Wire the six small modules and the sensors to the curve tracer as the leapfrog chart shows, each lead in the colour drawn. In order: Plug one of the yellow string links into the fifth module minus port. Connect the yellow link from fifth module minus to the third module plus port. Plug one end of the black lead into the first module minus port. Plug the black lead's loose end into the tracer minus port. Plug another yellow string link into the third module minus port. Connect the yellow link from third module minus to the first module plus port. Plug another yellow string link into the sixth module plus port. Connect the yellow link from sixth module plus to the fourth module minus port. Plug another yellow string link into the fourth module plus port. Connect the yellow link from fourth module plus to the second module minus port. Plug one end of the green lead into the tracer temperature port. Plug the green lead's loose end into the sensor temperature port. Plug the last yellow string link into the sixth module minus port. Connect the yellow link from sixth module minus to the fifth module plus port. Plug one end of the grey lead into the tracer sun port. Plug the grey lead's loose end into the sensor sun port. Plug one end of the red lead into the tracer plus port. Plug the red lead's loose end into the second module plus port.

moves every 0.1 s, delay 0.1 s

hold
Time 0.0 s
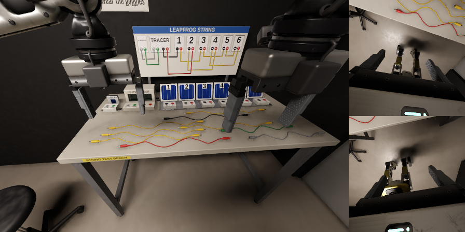C537 R545543294500600500599500514110e606482257 L470548312500600500599500514110e409511278 E492536

E507501
E522502
E535504
E532503
hold
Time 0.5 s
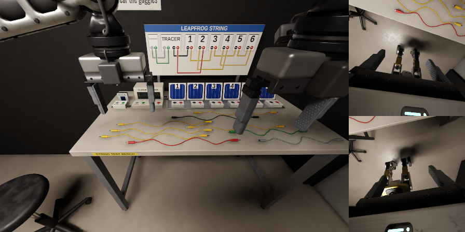C537 R551542290500600500600500505110e608482247 L478548315500600500600500505110e414511287 E497537

hold
hold
hold
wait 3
B500500493
B500500478
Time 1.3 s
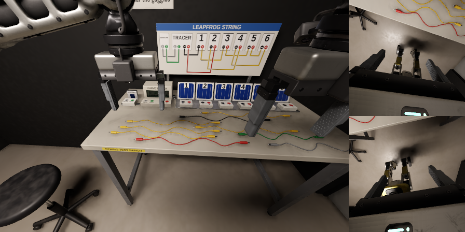C537 R554542288500600500600500500110e609482242 L482548316500600500600500500110e416511291 E500537

L501500500 B500500460
B500500446
R501500499 B500500440
L501500500 B500500444
L500500500 B500500455
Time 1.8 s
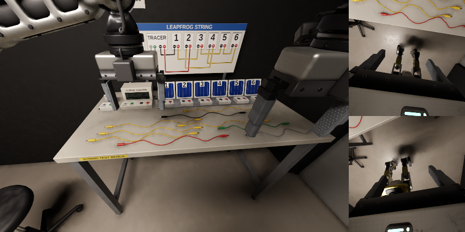C537 R554542288500600500600500500110e609482244 L482548316500600500600500500110e415511289 E500537

B500500472
B502500490
R499500501 L498500500 B510500500
B523500502
B537500500
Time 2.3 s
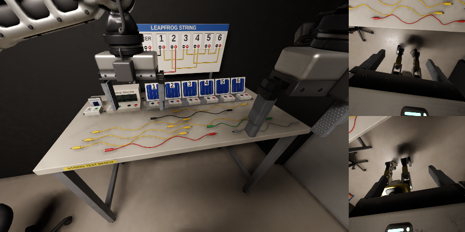C537 R554542288500600501600500500110e610482242 L482548316500600500600500500110e417511291 E500537

B548500500
B556500500
B561500500
B563500500
B560500500
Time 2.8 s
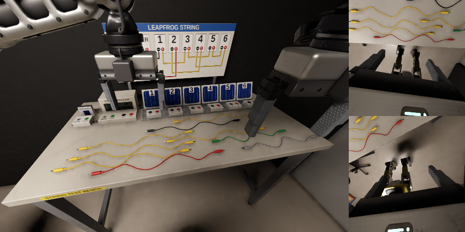C537 R554542288500600500600500500110e609482239 L482548316500600500600500500110e417511288 E500537

B555500500
B546500500
B535500500
B522500500
B509500501
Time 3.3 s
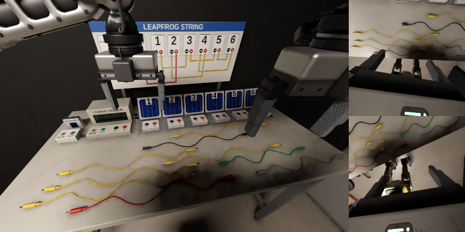C538 R554542288500600500600500500110e609482240 L482548316500600500600500500110e417510290 E500537

B501500508
B499500522
R499500500 B500500538
B500500552
R499500501 L498500500 B500500562
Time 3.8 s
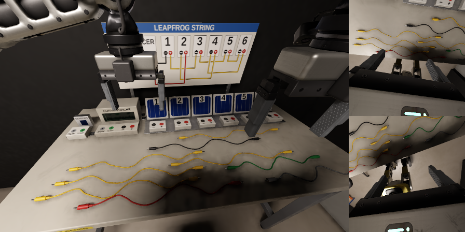C537 R554542288500600500600500500110e610482240 L482548316500600500600500500110e418511293 E500537

B501500569
B501500571
B500500569
B500500562
B500500553
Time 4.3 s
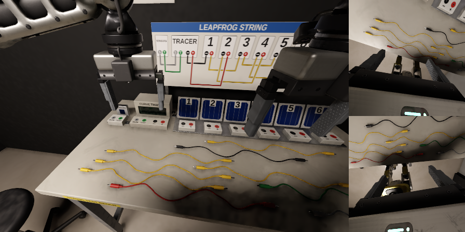C537 R553542288500600500600500500110e610482240 L482548316500600500600500500110e418511293 E500537

B500500540
B500500525
L501500500 B500500510
R501500499 L502500500
hold
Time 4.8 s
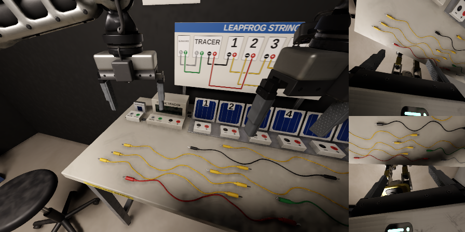C537 R554542288500600500600500500110e609482243 L482548316500600500600500500110e416511291 E500537

hold
hold
hold
R499500500500501501500
R495501500500502504500
R490502500499504507500
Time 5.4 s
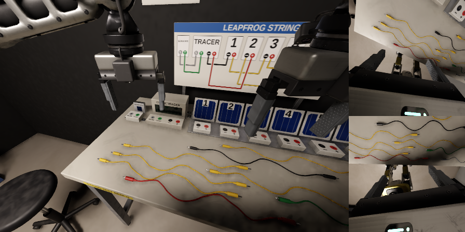C537 R553542288499600500600501499110e609482242 L482548316500600500600500500110e417511291 E500537

R485502500499507511500
R480501500498510515500e511511504
R476499500496513518500e514515505
R473496500495515522500e515517504
R469492501493518525500e516519503
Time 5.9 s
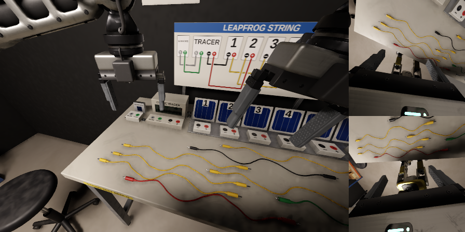C537 R541542288469595498593530478110e615488244 L482548316500600500600500500110e417511291 E500537

R468486502490521528500e517522503
R468480505487523531500e519526502
R470473508483526534500e520529501
R475466512479528536500e519532500
R482460517475529538500e519535498
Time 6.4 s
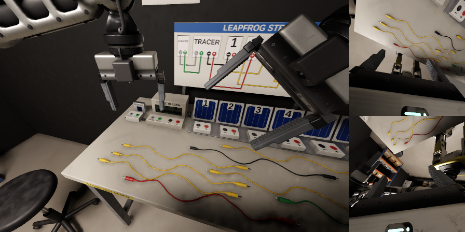C537 R526532291425566501551558437110e623499245 L482548316500600500600500500110e416511291 E500537

R492455522470530540500e518538496
R504453529466530543500e517540493
R518454535462529545500e515542490
R533459540459528548500e513545487
R548467545457527550500
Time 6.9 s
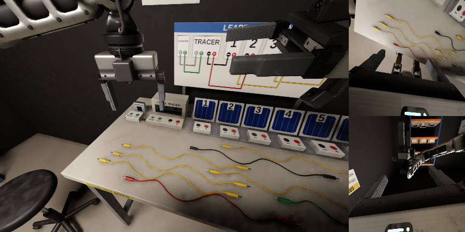C537 R528508306405504530471512405110e632518242 L482548316500600500600500500110e416510291 E500537

R563480546456525552500
R575495544455524555500
R584512540455523558500
R589530533457523559500e498542470
R593539523463524557500e495535468
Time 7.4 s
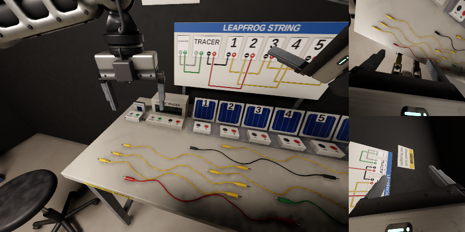C537 R566505329449471581481412456110e635542231 L482548316500600500600500500110e416511291 E500537

R595535512472528550500e493527473
R593538510477533530500
R586551512476534504500
R580562509471532488500e501495501
R574565499467529483500e502494505
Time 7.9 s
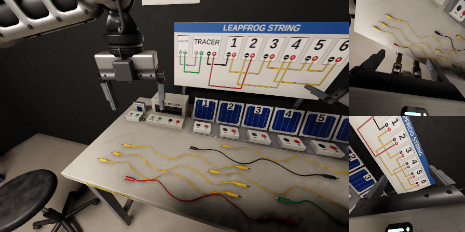C537 R614530336514503599523403500110e633554220 L482548316500600500600500500110e417511291 E500537

R568563487464525483500e502494506
R561559477463521484500e502494505
R554554469463518486500e502493504
R547548463463515489500e502493504
R539541459463513491500e502494504
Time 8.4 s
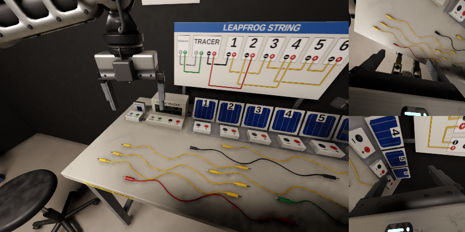C537 R647562325557550566509417556110e633551221 L482548316500600500600500500110e416511291 E500537

R532534457465511493500e501494507
R526527457467510495500e501495506
R521522459469508497500
R516516462472506498500
R512512465475505499500
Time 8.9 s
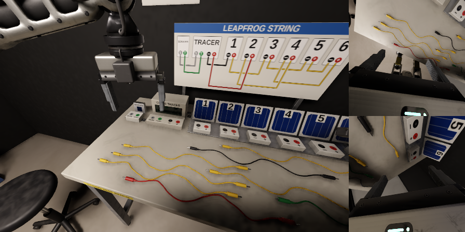C537 R662579302570570516517463591110e634550223 L482548316500600500600500500110e416511291 E500537

R509508469479505500500
R506506474482505501500
R504504479485504501500
R502502485489502501500
R501501490493501501500
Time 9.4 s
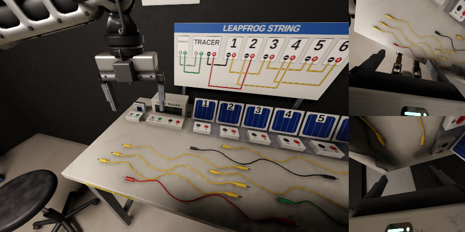C537 R666583288569571486525495597110e634548224 L482548316500600500600500500110e416511291 E500537

R501500495
R501500499499501500500
R500500500
hold
hold
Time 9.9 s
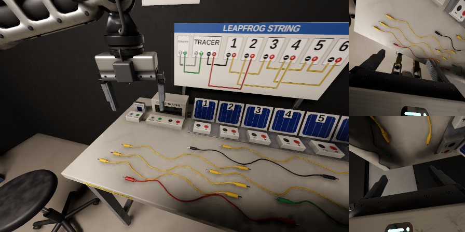C537 R666583286568571482526500597110e634547224 L482548316500600500600500500110e416511291 E500537

R504507508500500500484
R509516518500499500460
R513525529500499500460
R516532536500500500461
R519534537e493460554
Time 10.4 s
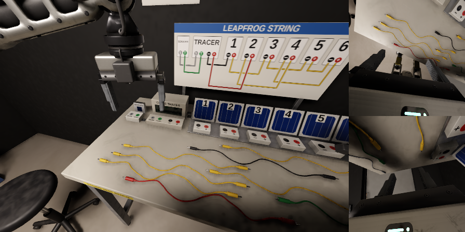C537 R671593297568570481526501597032e635537237 L482548316500600500600500500110e416511292 E500537

R519534533501500500492e486465559
R518531521e485479547
R515529509e488493533
R511523501e492498519
R507517500e495502513
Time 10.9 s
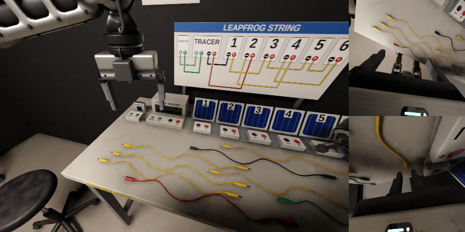C537 R680607306569570481526500597024e629527258 L482548316500600500600500500110e416511291 E500537

R503511500e497502507
R502508500e497500505
R501504500e498499503
hold
hold
